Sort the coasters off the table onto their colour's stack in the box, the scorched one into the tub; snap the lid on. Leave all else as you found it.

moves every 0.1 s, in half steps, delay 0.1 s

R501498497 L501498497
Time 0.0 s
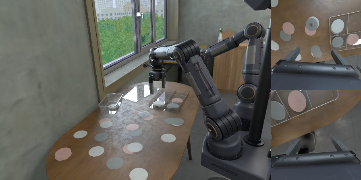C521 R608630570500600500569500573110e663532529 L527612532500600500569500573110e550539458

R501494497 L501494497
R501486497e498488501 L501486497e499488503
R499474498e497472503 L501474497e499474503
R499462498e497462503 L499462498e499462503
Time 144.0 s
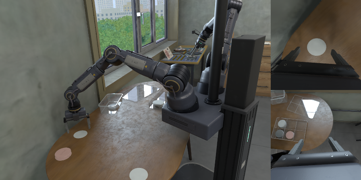C521 R609583643451586514527500596088e644497565 L406652495500600500596500529110e468546500

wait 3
L502498499
hold
L502498499
hold
L502498499
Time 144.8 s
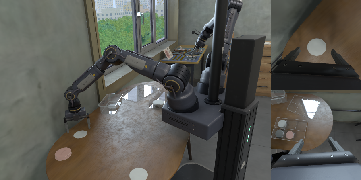C521 R609583643451586514527500596088e644497565 L406652495500600500596500529110e468546500

hold
L504506498
L506520500
L508528499502500499500
L506526498
L501520497
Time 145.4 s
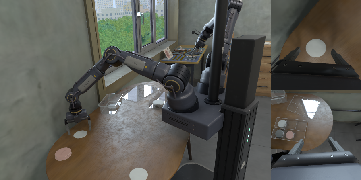C521 R609583643451586514527500596088e644497565 L407655495500600500596500529110e468548500

L500512500
L502508499
L502506499
hold
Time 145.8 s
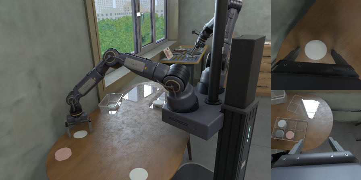C521 R609583643451586514527500596088e644497565 L407659495500600500596500529110e467550500

hold
L501506497500500500470
hold
hold
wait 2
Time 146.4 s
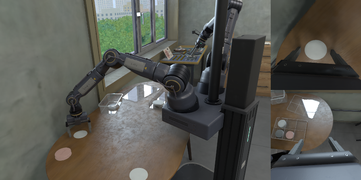C521 R610583643451586514527500596088e644497565 L407659495500600500596500529098e467550500

hold
hold
L502506499500500500497
hold
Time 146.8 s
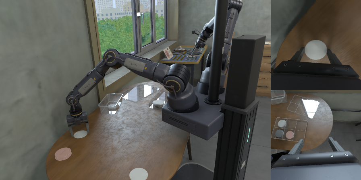C521 R610583643451586514527500596088e644497565 L407659495500600500596500529080e467550500

L502506499500500500490
L502506499500500500490
L499500498
hold
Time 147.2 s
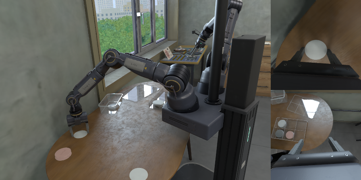C521 R610583643451586514527500596088e644497565 L407659495500600500596500529079e467550500

hold
hold
L504500498500500500510
L502500499500500500504
hold
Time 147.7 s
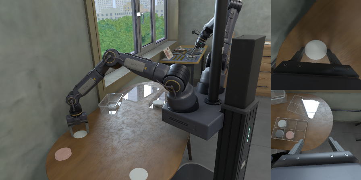C521 R609583643451586514527500596088e644497565 L407659495500600500596500529079e467550500

hold
hold
L502504499
L504510498500500500496
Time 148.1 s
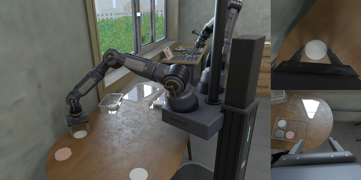C521 R609583643451586514527500596088e644497565 L407659495500600500596500529083e467550500

hold
hold
hold
L506500498
L510488502
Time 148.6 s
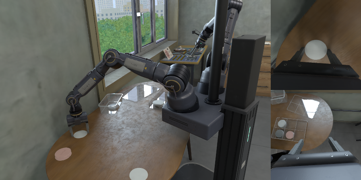C521 R610583643451586514527500596088e644497565 L407659495500600500596500529080e467550500

L525468513
L546454526
L566454540
L580462547
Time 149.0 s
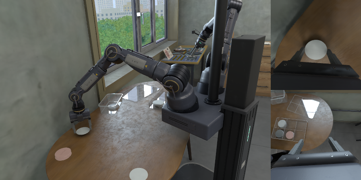C521 R609583643451586514527500596088e644497565 L412653499500600500596500529080e471542503

L586466551e557440539
L588470554e559446538
L588470554e561450533
L587470553e562454530
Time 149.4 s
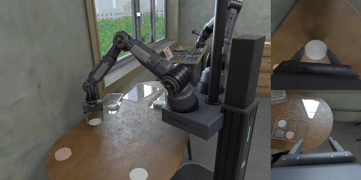C521 R609583643451586514527500596088e644497565 L431646510500600500596500529080e483528510

L589470552e566456529
L589470552e567460526
L589472552e571464525
L590474554e573468524
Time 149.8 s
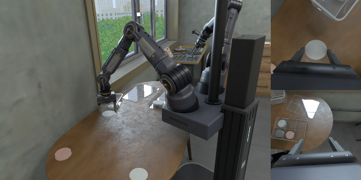C521 R609583643451586514527500596088e644497565 L450639521500600500596500529080e497518516

L590478556e573474524
L590484554e572482522
L589492552e570488523
L590498554e568494524
